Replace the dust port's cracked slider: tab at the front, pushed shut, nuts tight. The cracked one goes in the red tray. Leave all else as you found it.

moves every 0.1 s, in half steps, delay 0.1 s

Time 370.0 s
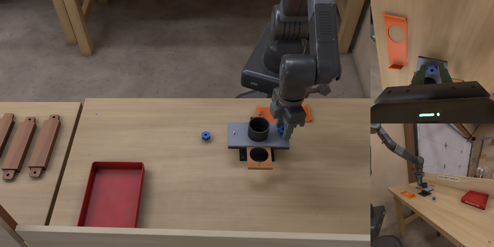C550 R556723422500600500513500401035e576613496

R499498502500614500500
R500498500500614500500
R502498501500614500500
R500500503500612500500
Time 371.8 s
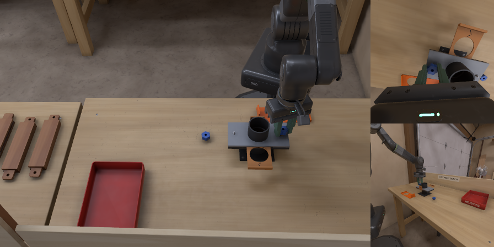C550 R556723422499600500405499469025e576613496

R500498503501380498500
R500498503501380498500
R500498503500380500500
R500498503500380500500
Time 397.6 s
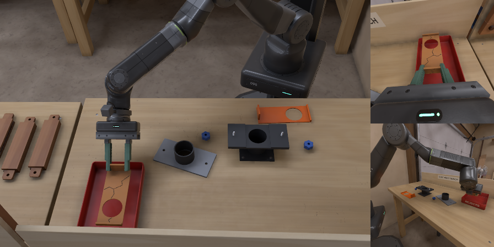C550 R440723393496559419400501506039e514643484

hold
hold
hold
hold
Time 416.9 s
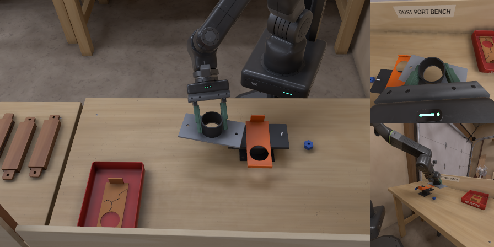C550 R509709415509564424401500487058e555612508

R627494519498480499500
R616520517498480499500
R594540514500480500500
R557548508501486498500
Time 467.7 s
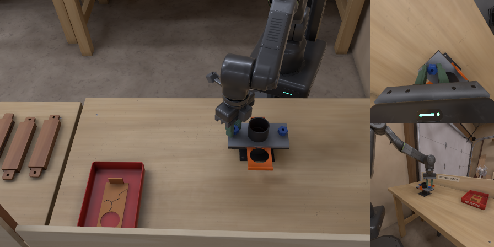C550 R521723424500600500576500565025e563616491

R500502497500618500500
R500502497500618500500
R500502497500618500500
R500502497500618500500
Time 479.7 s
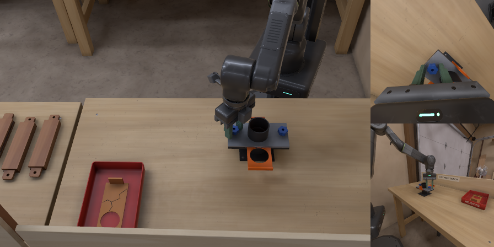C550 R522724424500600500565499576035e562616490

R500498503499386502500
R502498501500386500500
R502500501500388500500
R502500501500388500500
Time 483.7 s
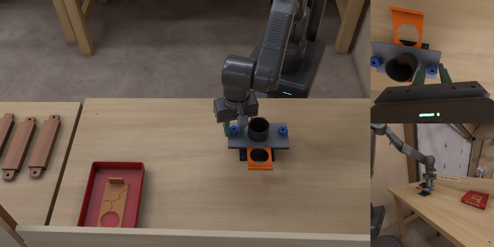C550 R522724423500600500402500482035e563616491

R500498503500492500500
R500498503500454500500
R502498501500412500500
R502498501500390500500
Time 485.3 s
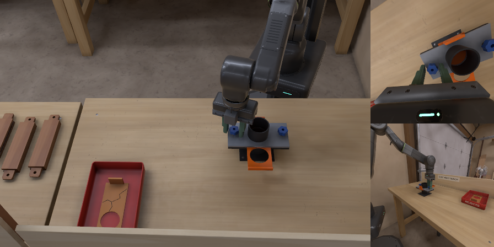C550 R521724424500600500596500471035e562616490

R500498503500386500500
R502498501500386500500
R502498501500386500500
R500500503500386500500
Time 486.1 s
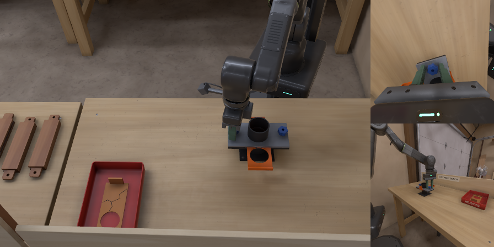C550 R522724424500600501517499599035e562616490

R499498502499386502500
R502498501500388500500
R502498501500394500500
R502500501500432500500
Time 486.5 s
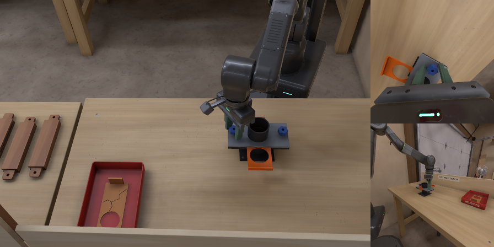C550 R521724424500600500438500578035e563616491

hold
hold
R500498503
hold
hold
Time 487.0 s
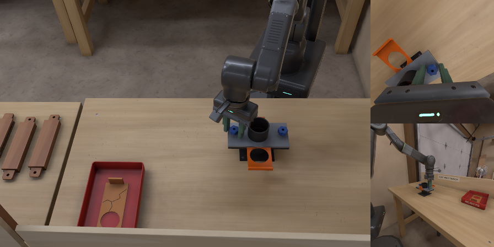C550 R521724424500600500418500557035e563616490

R502498501500500500465
hold
hold
hold
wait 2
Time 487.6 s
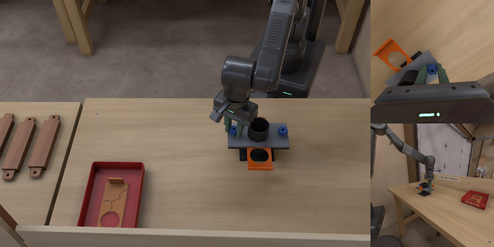C550 R521724424500600500418500557025e563616490

R500498503500526500500
R500500503500574500500
R502500501500608500500
R502500501500620500500
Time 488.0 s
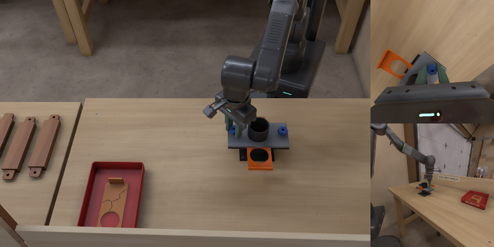C550 R521724424500600500442500582025e563616490

R502500501500620500500
R500500500500620500500
R500500500500622500500
R501500498500622500500
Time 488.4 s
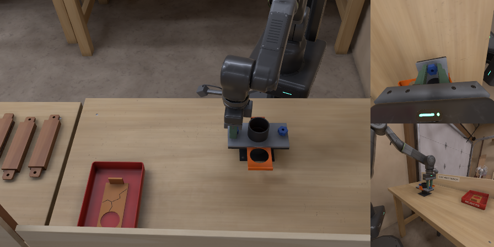C550 R521724424500600500528499596025e562616490

R501500498500620500500
R501500498500620500500
R500500497500622500500
R500500497500622500500
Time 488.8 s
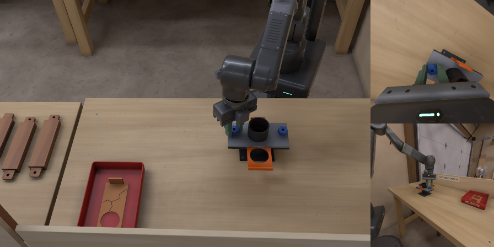C550 R522724424501600500592499538025e562616491

R500500497502620501500
R500500497502620501500
R500500497500620500500
R497500497500620500500
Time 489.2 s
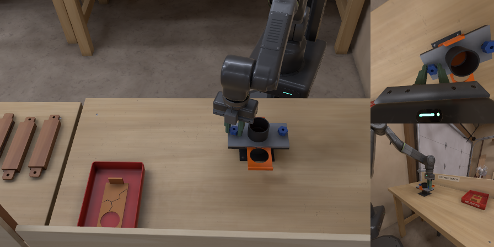C550 R522724424501600500588500452025e562616491

R497500497500622500500
R497500497502622501500
R497500497502620501500
R497500497500620500500
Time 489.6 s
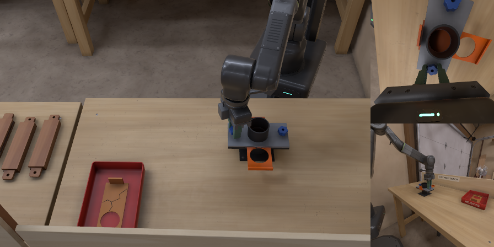C550 R522724424501600500517500401025e563616491

R496500499500622500500
R497500500502622501500
R497500500502620501500
R497500500500620500500
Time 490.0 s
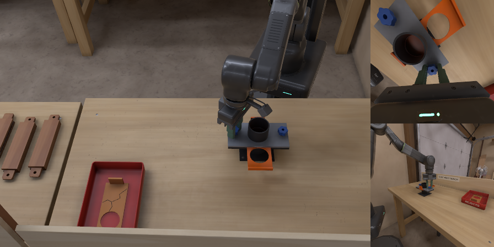C550 R522724424500600500433500425025e563616491

R497500500500594500510
R499500502500546500500
R499500502500512500500
hold
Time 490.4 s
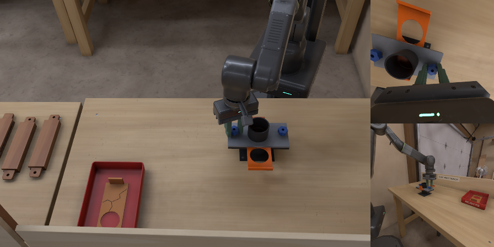C550 R522724423500600500404500470034e563616491

hold
hold
R500498503500474500500
R500498503500430500500
R502498501500396500500
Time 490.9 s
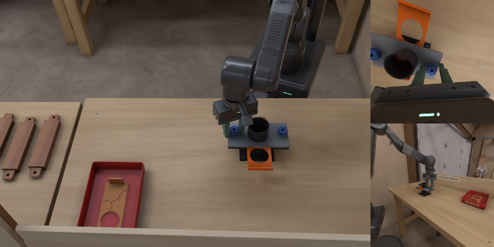C550 R521724424500600500407500464035e562616490

R502498501500386500500
R502498501500386500500
R499498502500384500500
R499500502500384500500
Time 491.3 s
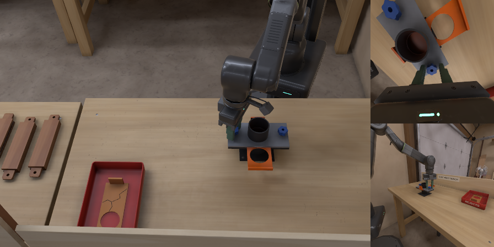C550 R522724424500600500461500408035e562616490

R500500503500384500500
R502498501500386500500
R502498501500386500500
R502498501500384500500
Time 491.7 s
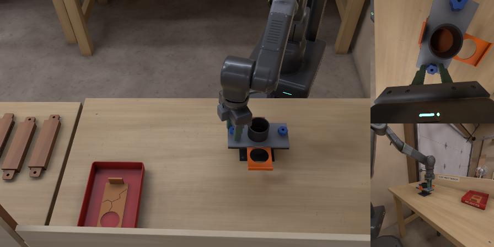C550 R521724424500600500545500410035e562616490

R500498503500384500500
R500498503500384500500
R500498503500386500500
R502500501500386500500
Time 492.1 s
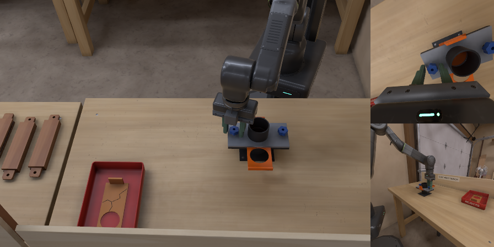C550 R521724424500600500597500475035e562616490

R502500501500384500500
R502498501500384500500
R500498503500384500500
R499498502500384500500
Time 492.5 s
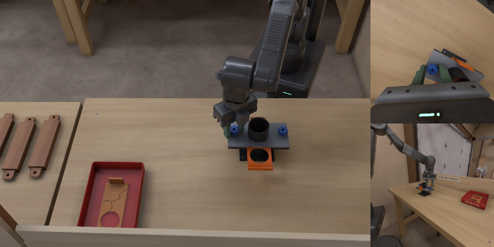C550 R522724424500600501582500557035e562616490

R499498502500386500500
R502498501500386500500
R502498501498384499500
R502498501498410499465
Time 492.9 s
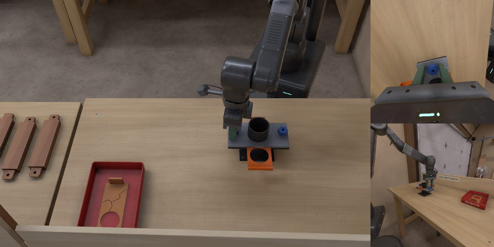C550 R521724424500600501511499599035e562616490

R500498503500456500500
hold
hold
hold
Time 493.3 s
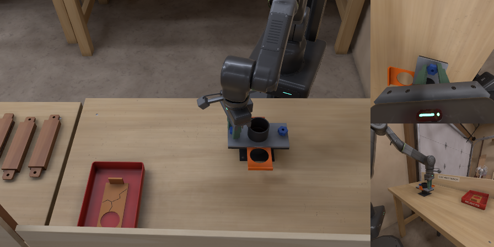C550 R521724424500600501470499595025e562616490

hold
R500500500499526502500
R500500500499574502500
R500500500499608502500
R500500500499620502500
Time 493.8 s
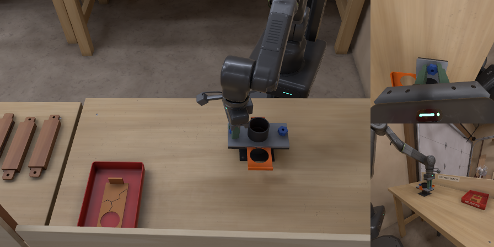C550 R521724424500600501494499600025e562616490

R501500498499622502500
R501500498499622502500
R501500498499620502500
R500500497500620503500
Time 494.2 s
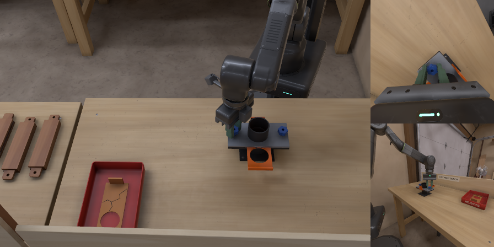C550 R521724424501600500574499568025e562616490

R500500497502622501500
R500500497500622500500
R500500497499622502500
R500500497500622500500
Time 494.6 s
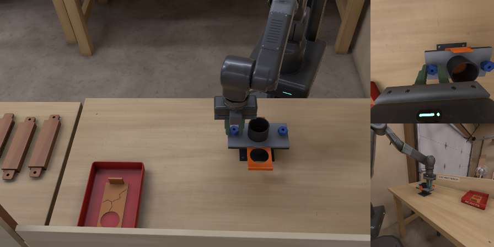C550 R522724424501600500599499485025e562616490

R497500497500622500500
R497500497502620501500
R497500497502620501500
R497500497500622500500
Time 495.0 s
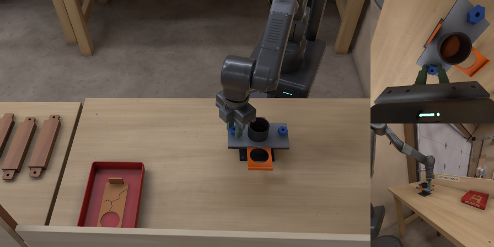C550 R522724424501600500551500414025e562616491

R497500497500622500500
R497500500502622501500
R497500500502612501500
R497500500502596501500
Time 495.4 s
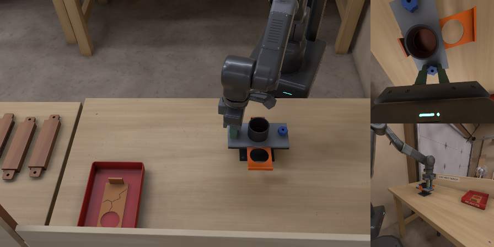C550 R522724424500600499464500407025e563616491

R497500500500584500500
R497500500500582500500
R497500500500582500500
R499500502500584500500
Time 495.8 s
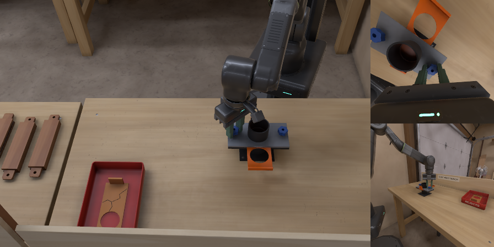C550 R522724424500600500416500446025e563616491

R499500502500566500500
R499500502500536500500
hold
hold
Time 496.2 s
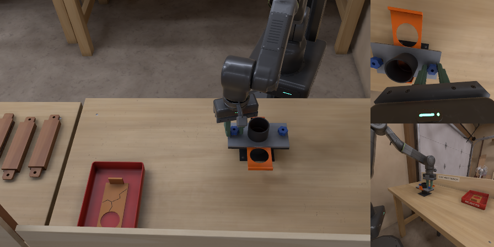C550 R522724424500600500401500485026e562616490

R499500502500504500511
hold
hold
hold
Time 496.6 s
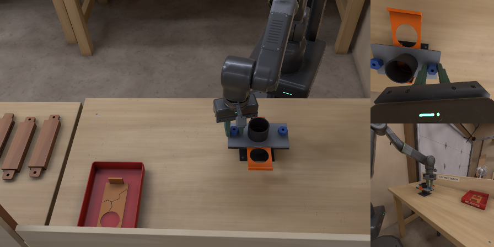C550 R522724424500600500401500486036e562616490

R500494503
R502472501
R502446501497502500500
R503430503491500498500
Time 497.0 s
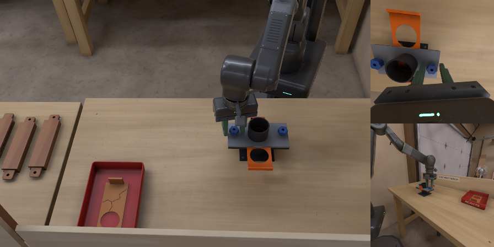C550 R521722423500600500401500487037e563616491

R508428507483500493533
R515440519468500485500
R525456530455500482500
R531466541451500481500
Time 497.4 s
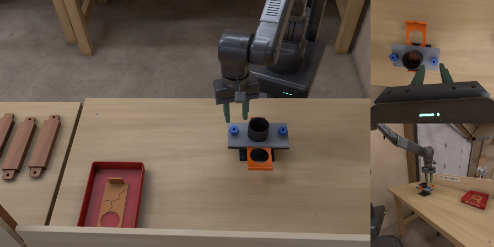C550 R523708425506599486401504487037e566611504

R533472545452500479500
R533474547453500478500
R534474546455500479500
R526476537462500485500
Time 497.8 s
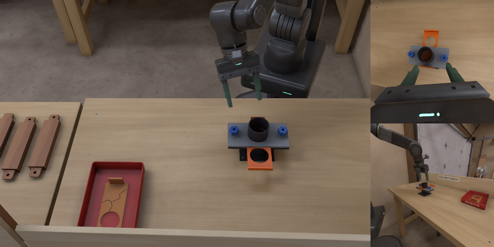C550 R530702434520586452402514484070e572607524

R520482526474500490500
R511490512487500494500
hold
hold
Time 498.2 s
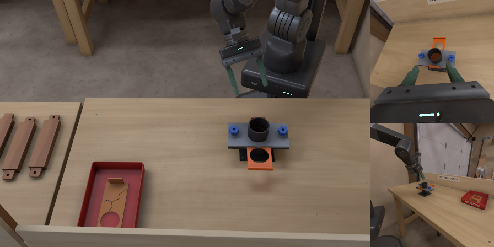C550 R534698440526572435404518481070e577606532

hold
hold
R502502501
R500504500
hold
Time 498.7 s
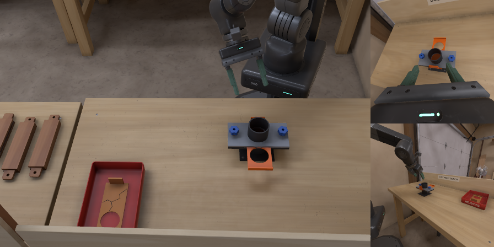C550 R534698440527572436404519481070e576606532

R500500500
hold
hold
hold
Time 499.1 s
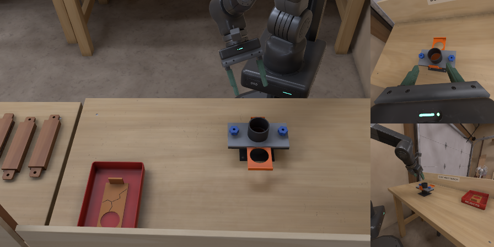C550 R534699440527572436404519481070e576606532

hold
hold
hold
hold
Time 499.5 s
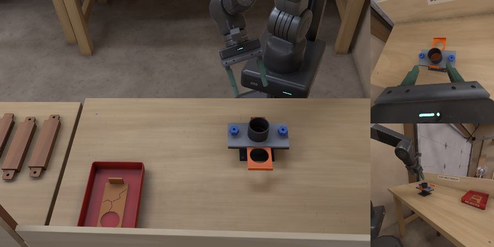C550 R534699440527572436404519481070e576606532

hold
hold
hold
hold
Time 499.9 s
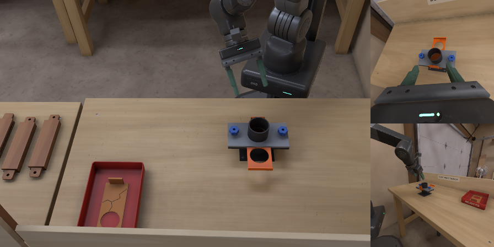C550 R534699440527572436404519481070e576606532

done
